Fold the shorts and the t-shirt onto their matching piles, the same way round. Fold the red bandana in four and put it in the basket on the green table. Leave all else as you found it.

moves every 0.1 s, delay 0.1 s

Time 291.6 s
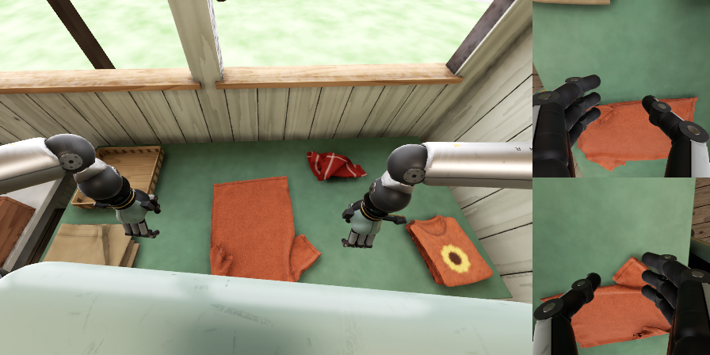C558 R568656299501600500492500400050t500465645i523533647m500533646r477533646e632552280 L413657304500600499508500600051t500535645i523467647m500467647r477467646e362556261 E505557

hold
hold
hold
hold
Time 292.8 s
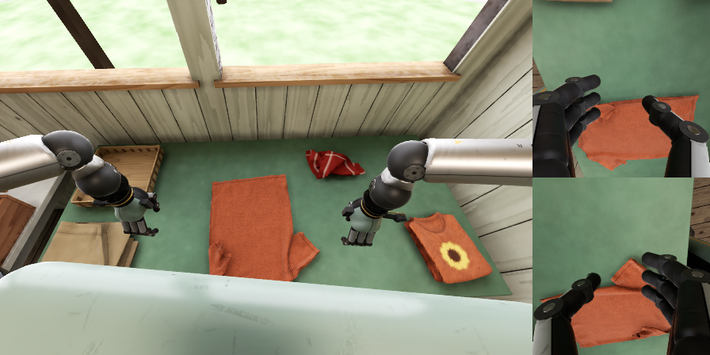C557 R566655301500600500492500400050t500465645i523533647m500533646r477533646e630552283 L412655306500600500508500600051t500535645i523467647m500467647r477467646e360557262 E505557

Re502508497 Le499514498
Re501508498 L500499498e499514499
R500500499e501507498 Le500513499
Re500506499 Le500512500
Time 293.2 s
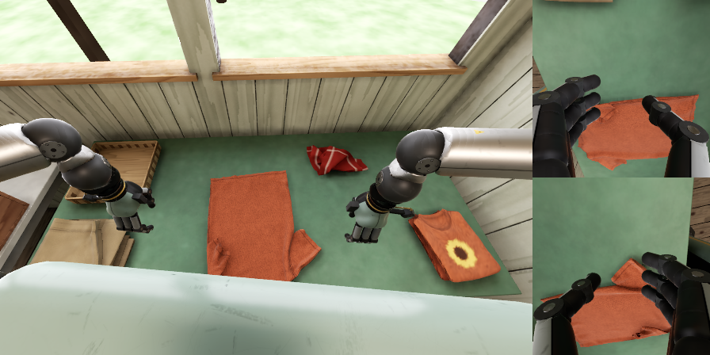C557 R566646301500600500492500400050t500465645i523533647m500533646r477533646e631547282 L412646306500600500509500600051t500535645i523467647m500467647r477467646e359554261 E505557

R501500499e500505499 L501500499e500509501
Le500505502
hold
hold
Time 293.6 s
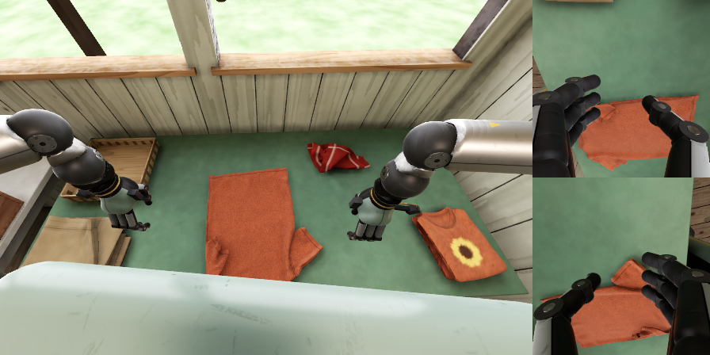C557 R567641301500600500492500400050t500465645i523533647m500533646r477533646e632544281 L412641306500600500509500600051t500535645i523467647m500467647r477467646e359554260 E505557

L500500499
hold
R500500499
Lt500501500i500497501m500499500r500498501
Lt500510503i500481502m500490502r500486502
Lt500525504i500463499m500475503r500458499
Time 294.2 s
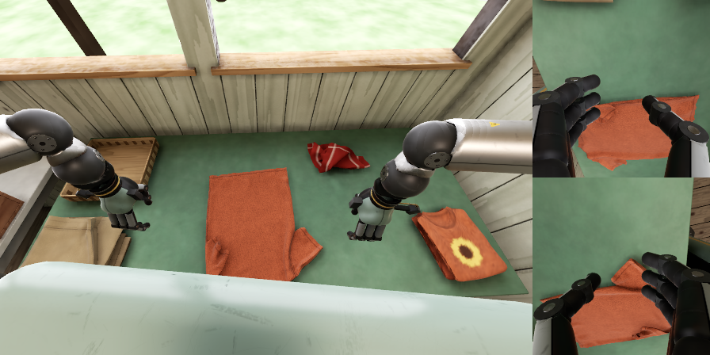C557 R567641301500600500492500400050t500465645i523533647m500533646r477533646e632544281 L412641306500600500508500600051t500535645i523465647m500466647r477466647e359554260 E505557

Lt500536501i500447491m500468501r500442488
Lt500533497i500452485m500469497r500453487
Lt500521496i500468485r500472487
Lt500512496i500484489r500484489
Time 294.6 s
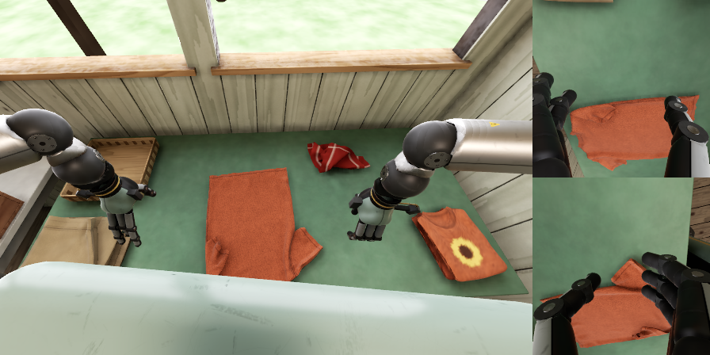C557 R567641301500600500492500400050t500465645i523533647m500533646r477533646e632544281 L412641306500600500508500600111t500565648i523416642m500436649r477414641e359554260 E505557

Li500490492m500496499r500490492
Lt500502499
Rt500498501i500503501m500502501r500503501
Rt500489503i500519502m500511503r500514502
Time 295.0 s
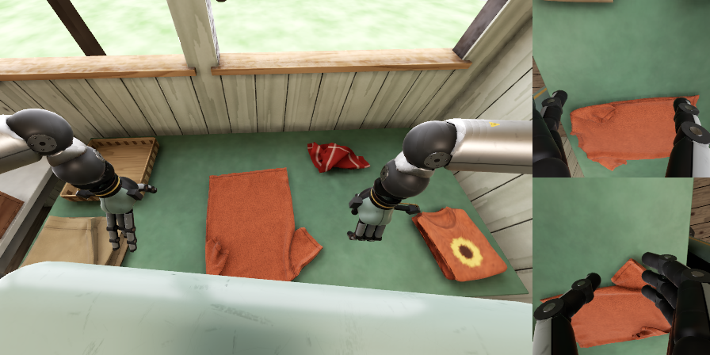C557 R567641301500600500492500400050t500465645i523533647m500533646r477533646e632544281 L412641306500600500508500600126t500575645i523398630m500426646r477398630e359554260 E505557

Rt500475503i500537499m500525503r500545498
Rt500464500i500553491m500532500r500561486
Rt500467497i500548485m500531497r500548485
Ri500532485r500527486
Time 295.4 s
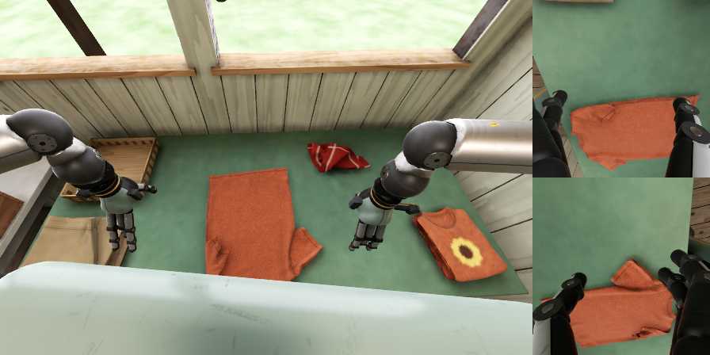C557 R567641301500600500492500400101t500440649i523576645m500559649r477581643e632544281 L412641306500600500508500600126t500575645i523398629m500426646r477398629e359554260 E505557

Rt500490497i500516489r500512492
Rt500495498i500510492
Rt500498499r500505496
R498500499t500502500m500497500r500504497 L501499500t500497500m500504500
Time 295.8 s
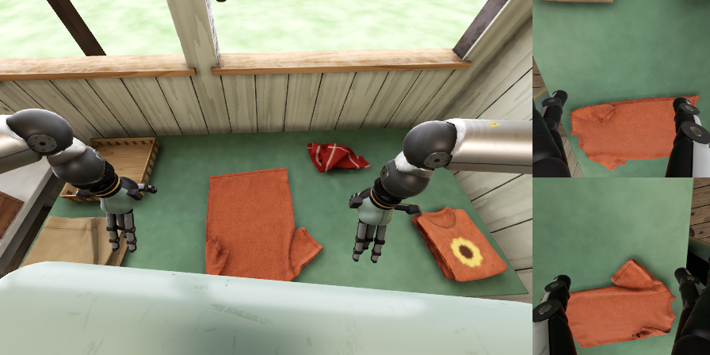C557 R567641301500600500492500400126t500426645i523600631m500574647r477599632e632544281 L412641306500600500508500600126t500575645i523398629m500426646r477398629e359554260 E505557

R494500499500499500500t500506500m500493500 L502499503500500499500t500494500m500507500
R489499500500498501500t500509500m500490500 L504499506500500498500t500491500m500510500
R483499500500498502500t500511500m500489500 L505499509500499497500t500489500m500510500
R478500499500497502500t500510500m500489500 L506500512500499497500t500490500m500511500
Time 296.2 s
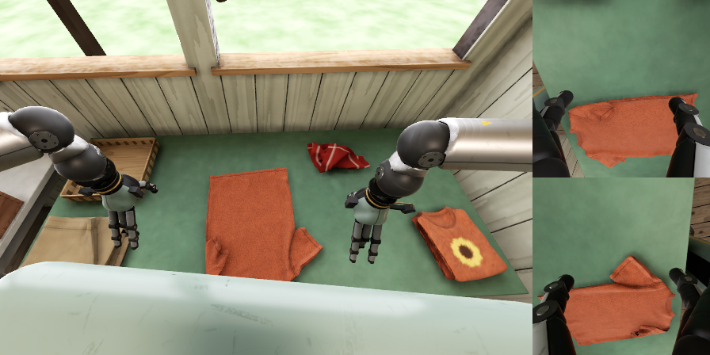C557 R563641301499600500494500400115t500432645i523602629m500565647r477603629e630544283 L413641308502600500508500600116t500568645i523398629m500435647r477398629e359554261 E505557

R475500499500496502500t500508500m500489500 L507500514500499496500t500492500m500511500
R474499500501496502500t500506500m500489500 L508500515501499496500t500494499m500511500
R473499499501496502500t500505499m500489500 L508499515501499496500t500494499m500511500
R474500498500496503500t500506499m500489500e481500517 L508499515500499496500t500494499m500512500
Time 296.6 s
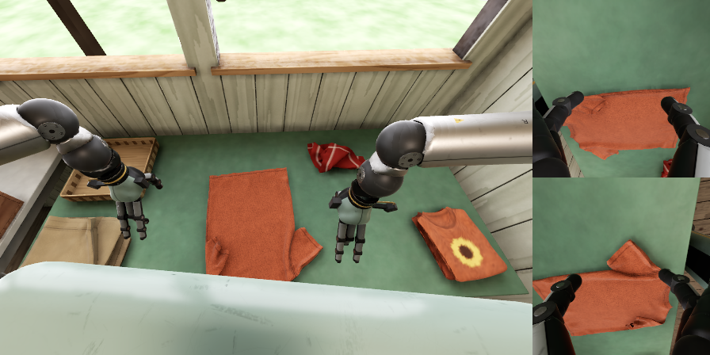C557 R553641301497600500499500400095t500441646i523602629m500554647r477603629e623545291 L416642314507600500507499600096t500560646i523398629m500446647r477398629e360554265 E505557

R474500499500497503500t500507499m500489500e482499516 L508500515500499496500t500493500m500512500
R474499499500497502500t500508500m500495500 L509500515501499496500t500492500m500512500
R474499499500496502500t500509500m500495500 L508500515501499495500t500491500m500512500
R474500498500496503500t500509500m500496500 L508501516500499495500t500491500m500512500
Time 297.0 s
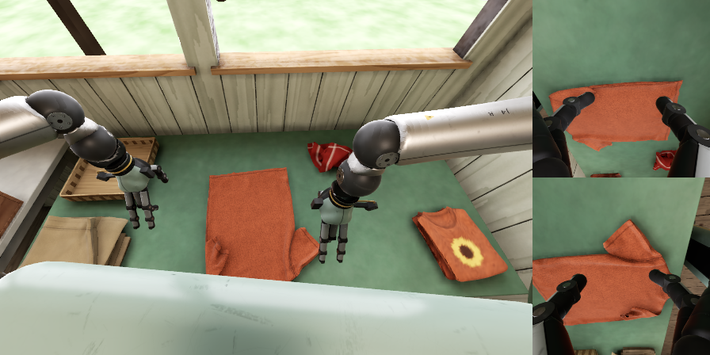C557 R540641301494600500505500400076t500448645i523602629m500542647r477603629e614544299 L419642322514599501505499600073t500552645i523398629m500461647r477398629e362555269 E505557

R474500498501496503500t500509500 L509501515500499496500t500491500m500505500
R474499499501496502500t500499500m500496500 L509500515501499496500t500491500m500505500
R474499498500496502500t500508500i500497503m500482497r500498502 L509500515501499496500t500491500m500503500
R474500497500496503500t500501500i500501500m500499500r500499500 L508500515500499496500t500490500
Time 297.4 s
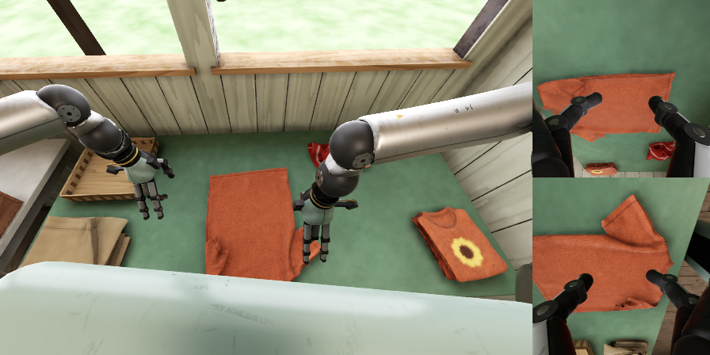C557 R528641301490600500511501401065t500455645i523602629m500538647r477603629e605545305 L423643329521598501503498600055t500542645i523398629m500469647r477398629e363556273 E505557

R474500497500497503500t500504500m500503500e479501510 L508500516500499496500t500489500e506499512
R475500498501497502500t500503500m500508501r500501499 L509500516500499496500t500495499i500501501m500510498r500501501
R474499498501496502500m500505500r500504496 L509500516501499496500t500499500i500500499m500501500r500499500
R474499497500495503500r500504496 L508501515501498496500t500498500i500500499
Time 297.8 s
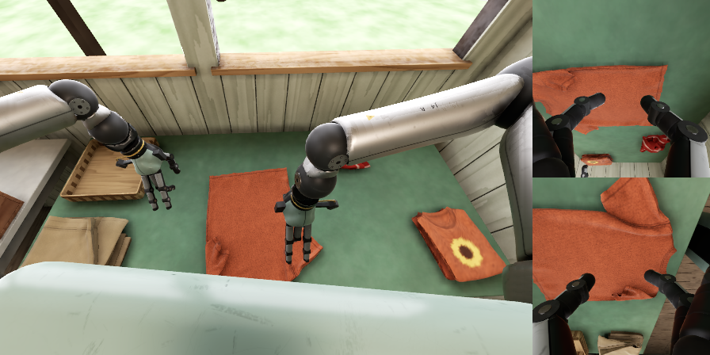C557 R517642300487599500516502401060t500458645i523601630m500536647r477599632e595547310 L426644336526597501502499600043t500533645i523398629m500473647r477398629e366556277 E505557

R474500497501495503500r500504496 L508501516500498496500t500496500i500499499
R474500497501494502500r500502498 L509501516500498496500t500496500
R475500497501494502500 L509501515500498496500i500500501
R474501496501493502500 L508502516500499496500i500501501m500499500
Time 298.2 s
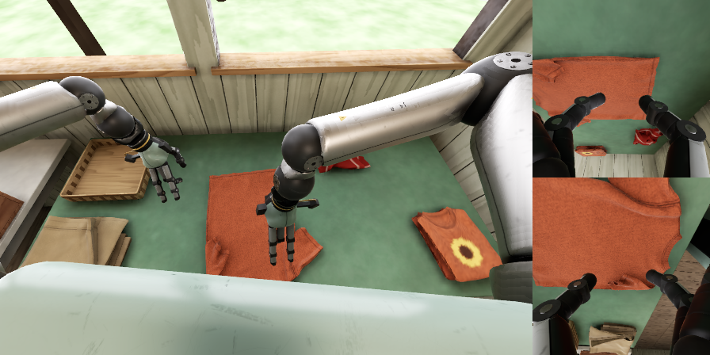C557 R504642299484599499525503403060t500460645i523601630m500538646r477599632e585548314 L430645344532595502498499600040t500531645i523397628m500473647r477398630e368558282 E505557

R475502496502493503500 L508502516500499496500
R474502496502494503500 L509502516500498496500
R474502496502494502500e475500504 L509501516500498496500i500497498
R474502495501494502500r500503498 L509501517500498496500i500497498
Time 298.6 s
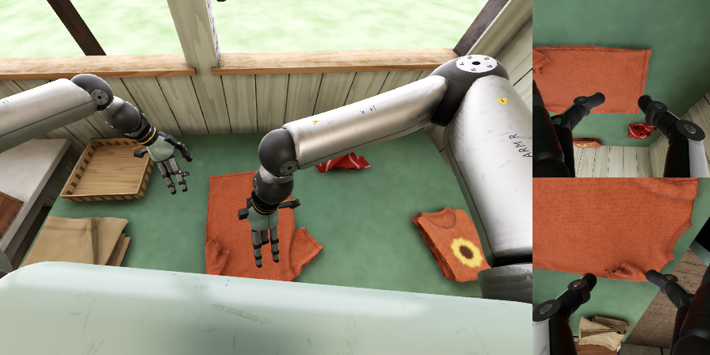C557 R492643298481598499534506406060t500460645i523601630m500538646r477599633e575550316 L433646352538592502496499600040t500530645i523401632m500472647r477398630e371559286 E505557

R474502495501493502500 L509502517500498496500i500497497
R475502495501493503500r500504496 L509503516499498497500
R474502495502493503500 L509503516499498497500i500499499
R476502495502494502500r500502498 L508503516500498496500i500497497
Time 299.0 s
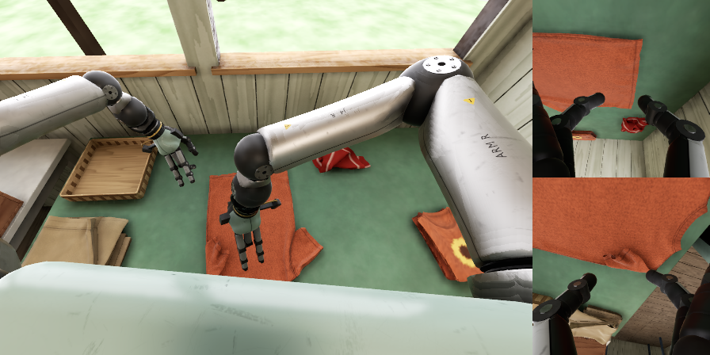C557 R480644296478597499543509410060t500460645i523601630m500538646r477601630e565551317 L437647359543590502493501600040t500530645i523400631m500472647r477398630e376561292 E505557

R479502495501495502500 L507502514
R484502496501496502500 L506501510500499498500i500497497
R489501497501497501500 L505500506500499498500
R494500498 L503500503
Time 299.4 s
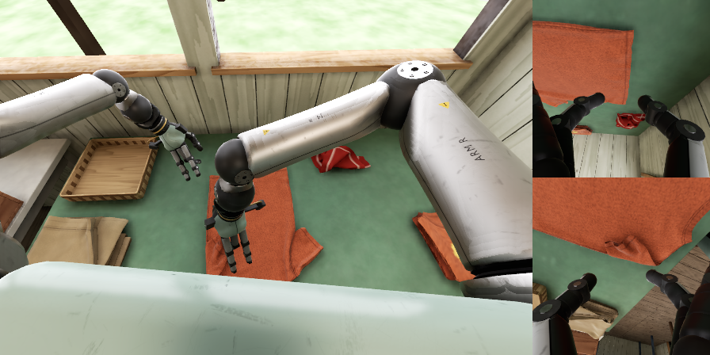C557 R472645295476597499549511414060t500460645i523601630m500538646r477603629e557553317 L440649365547588502491502600040t500530645i523399631m500472647r477398630e380563296 E505557

R498499498 L502499501
hold
L501499499
R501500499
hold
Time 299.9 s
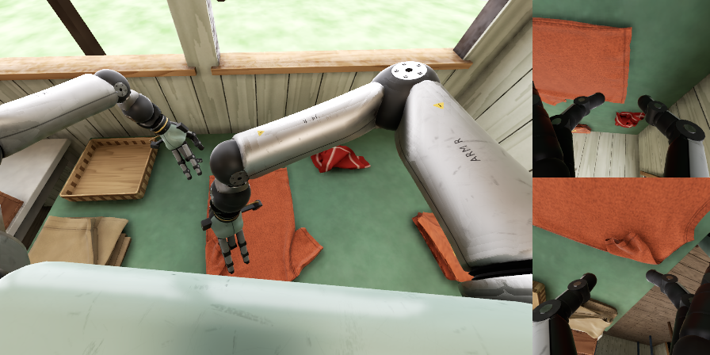C557 R470645295476597499550511414060t500460645i523601630m500538646r477603629e555553316 L440649366548588503491502600040t500530645i523399631m500472647r477398630e380563297 E505557

hold
hold
R502499500
hold
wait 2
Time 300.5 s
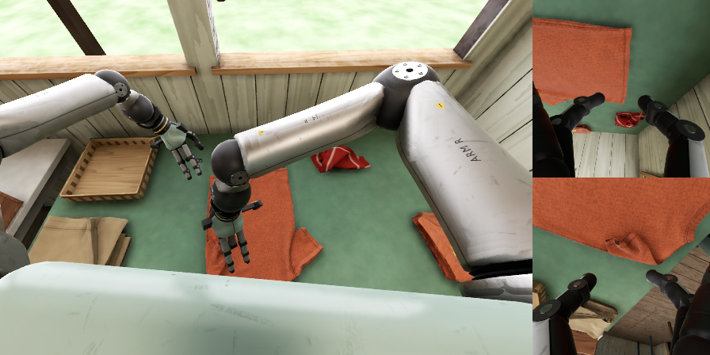C557 R470645295476597499550511414060t500460645i523601630m500538646r477603629e555553316 L440649366548588503491502600040t500530645i523399631m500472647r477398630e380564297 E505557

R501501498 L501500498
R500506498e500506500 L501505498e501503502
R500513499e501514500 L501513499e502512503
R501520499e501521500 L500519500e502520502
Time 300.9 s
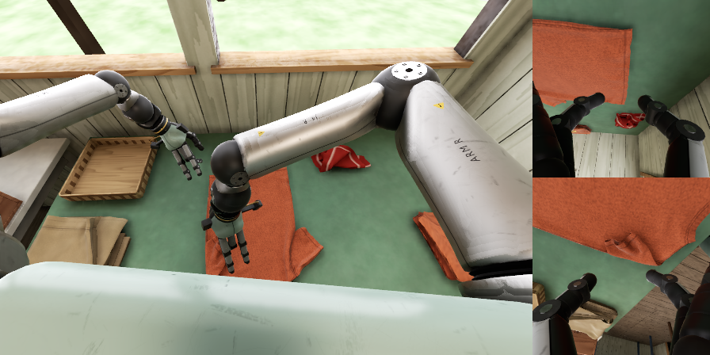C557 R470646295476597499550511414060t500460645i523601630m500538646r477603629e555553317 L440649366548588503491502600040t500530645i523399631m500472647r477398630e380563297 E505557

R501525500e501525500 L501525499e502524502
R501527499e501526500 L501527499e502525502
R501524499e501524500 L501523499e502524502
R501522498e501523500 L501521498e502524501
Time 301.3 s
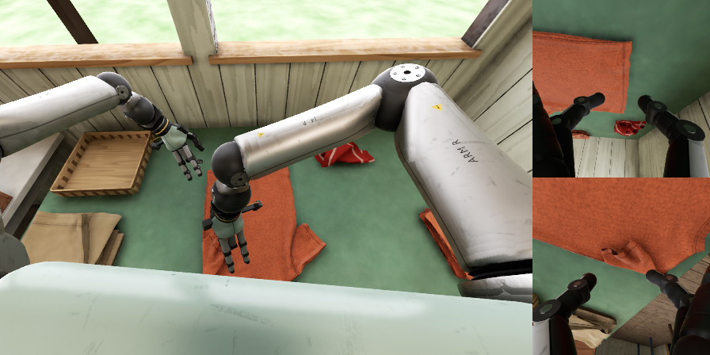C557 R470647295476597499550511414060t500460645i523601630m500538646r477603629e555554316 L440650366548588503491502600040t500530645i523399631m500472647r477398630e381563297 E505557

R501517499e501519500 L501517498e501520501
R501519499e501520500 L501519499e502520502
R501521499e501521500 L501520499e502522502
R501519499e501520500 L501518499e502521501
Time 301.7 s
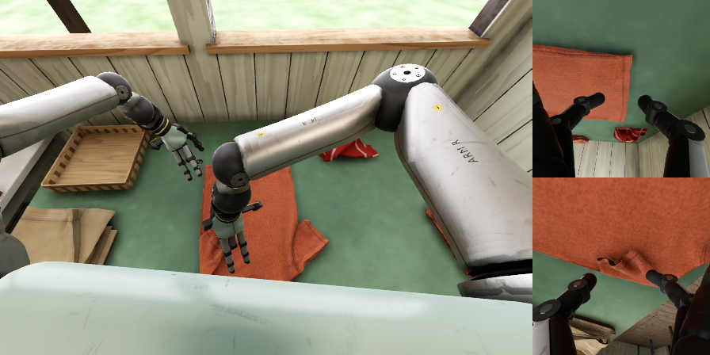C557 R470647295476597499550511414060t500460645i523601630m500538646r477603629e555553317 L440650366548588503491502600040t500530645i523399631m500472647r477398630e381562297 E505557

R501514499e501516500 L501513499e501517501
Re501509500 L501506499e501511501
hold
hold
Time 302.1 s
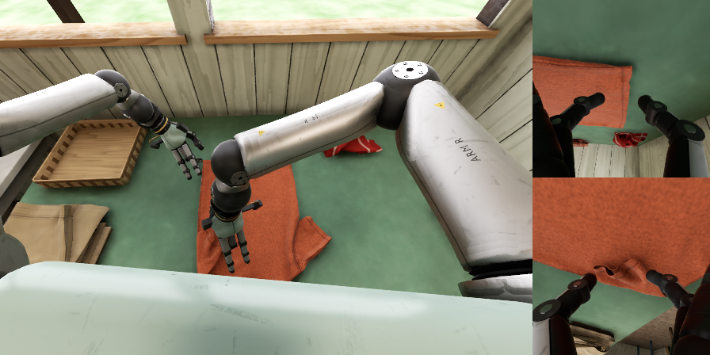C557 R470645295476597499550512414060t500460645i523601630m500538646r477603629e555553316 L440649366548588503491501600040t500530645i523399631m500472647r477398630e380562297 E505557

hold
hold
R499501499500498500500t500501500m500499500 L500501498
R497502499499497499500t500504500m500495500 L501502498
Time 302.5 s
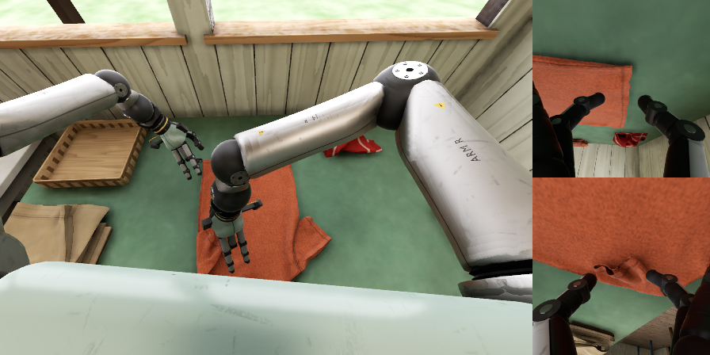C557 R470645295476597499550511414060t500460645i523601630m500538646r477603629e555553317 L440649366548588503491502600040t500530645i523399631m500472647r477398630e380563297 E505557

R495503498499496498500t500505500 L501503497
R494503498499495498500t500505500m500495500 L501504496
R492504498499493498500t500505500m500495500 L500505496
R491505499499493497500t500504499i500501499m500495499r500499501 L501505496
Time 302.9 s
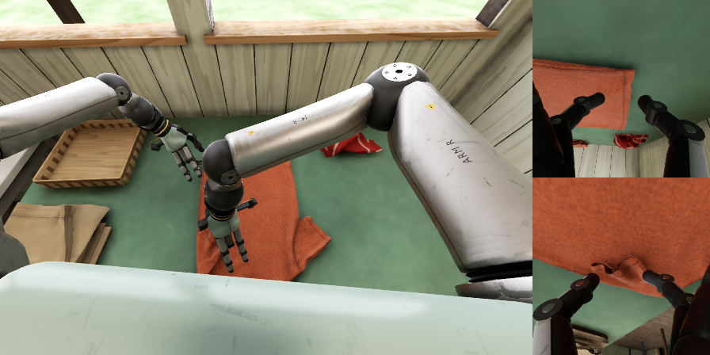C557 R468647295479598495556509418052t500464645i523601630m500533646r477603629e551553316 L440651365548588503491502600040t500530645i523399631m500472647r477398630e380563297 E505557

R491505498499493497500t500511498i500499501m500485497r500495504 L501505496
R492504498499493497500t500501500i500501499m500499500r500500501 L501505496
R492504498499493497500t500500501i500502498 L501506496
R491505499499493497500t500497501 L501506495
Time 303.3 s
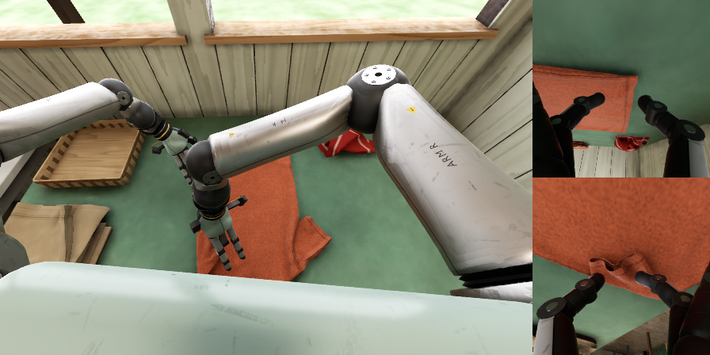C557 R464649294483598492564505424036t500471644i523600631m500524645r477600631e544553315 L440653364548588503491502600040t500530645i523399631m500472647r477398630e380565296 E505557

R492505499499493497500 L501505496
R494503499500494498500i500503497 L501503497
R496502499500496499500 L501502498
R498501499500498499500 L501501498
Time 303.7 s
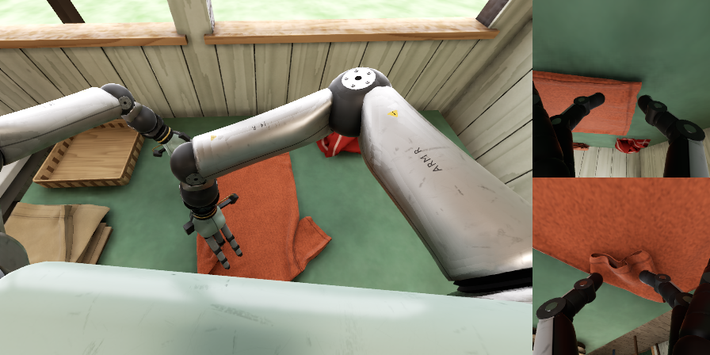C557 R461651294489599489572501431044t500468645i523600631m500530646r477602630e537553313 L440656363548588503491502600040t500530645i523399631m500472647r477398630e380566296 E505557

R499500498 L501501498
hold
hold
hold
R501501499
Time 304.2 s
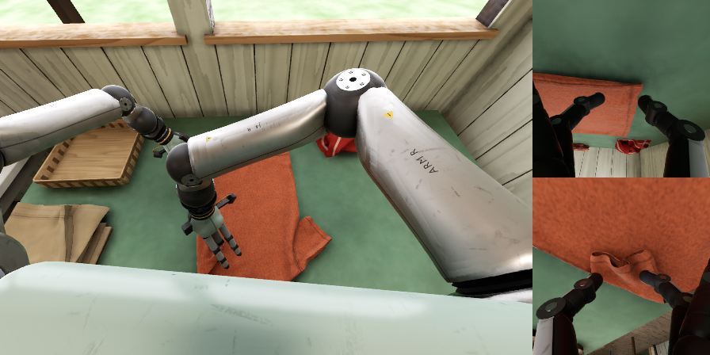C557 R460652294490599489573500432044t500468645i523601631m500530646r477602629e535553313 L440657363548588503491502600040t500530645i523399631m500472647r477398630e380566295 E505557

R501503499
R500505499
R500505499
R500505499
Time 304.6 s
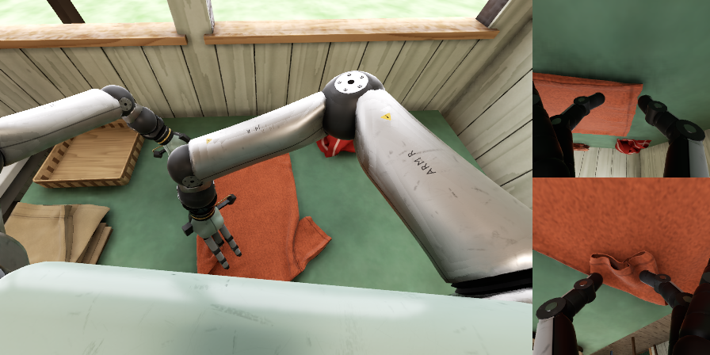C557 R459653294490599489573500432044t500468645i523601631m500530646r477602629e535554313 L440657363548588503491502600040t500530645i523399631m500472647r477398630e380566295 E505557

R501505499
R501505499
R500504499
R500504499
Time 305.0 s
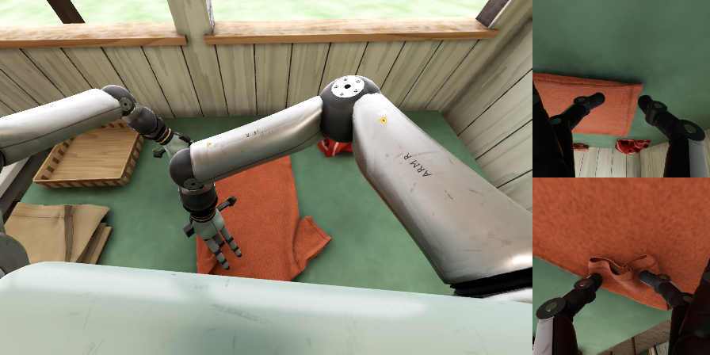C557 R459656294490599489573500432044t500468645i523601631m500530646r477602629e534556312 L440657363548588503491502600040t500530645i523399631m500472647r477398630e380566295 E505557

R500505499
R500505499
R501505499
R501505499
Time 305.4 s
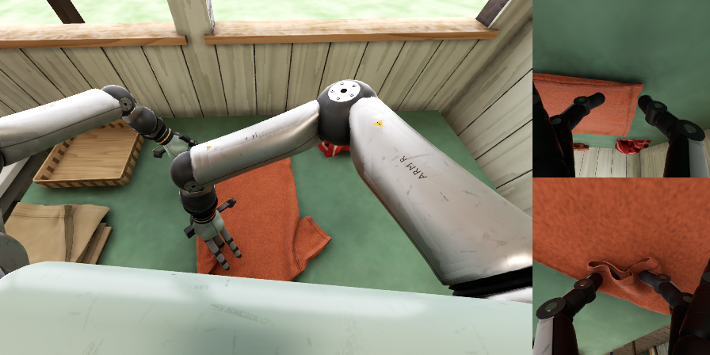C557 R459658294490599489573500432044t500468645i523601631m500530646r477602629e534557312 L440657363548588503491502600040t500530645i523399631m500472647r477398630e380566296 E505557

R500505499
R500503499
R501498499
Rt500499500
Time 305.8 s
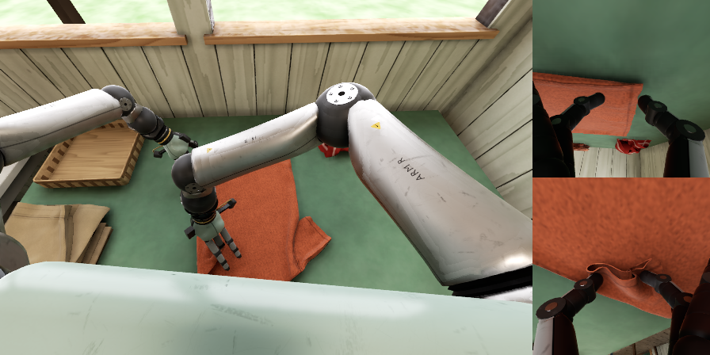C557 R459659294489599489573500432044t500468645i523601631m500530646r477602629e533558312 L440657363548588503491502600040t500530645i523399631m500472647r477398630e379566296 E505557

hold
R501500499
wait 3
L501501499
Rm500501501 L501503499
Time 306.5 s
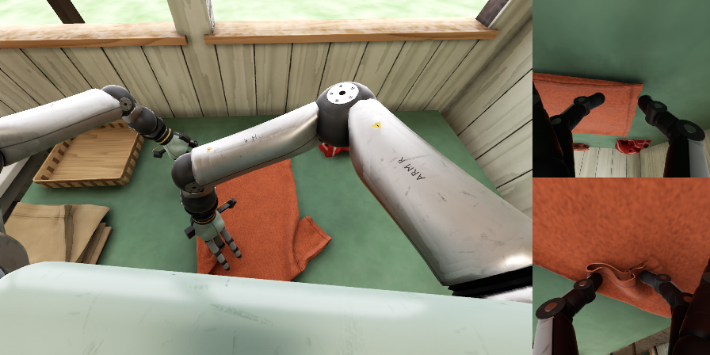C557 R459659294490599489573500432045t500468645i523601631m500530646r477602629e533558312 L440657363548588503491502600040t500530645i523399631m500472647r477398630e380566296 E505557

L501504499
L501504499
L502504498
L501504499
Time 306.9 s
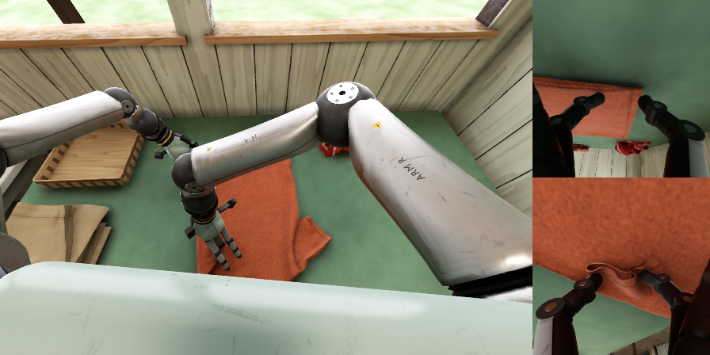C557 R459659294490599489573500432045t500468645i523601631m500531647r477602629e533558312 L440658363548588503491502600040t500530645i523399631m500472647r477398630e380567296 E505557

L501504499
L501504499
L502504499
L502504499
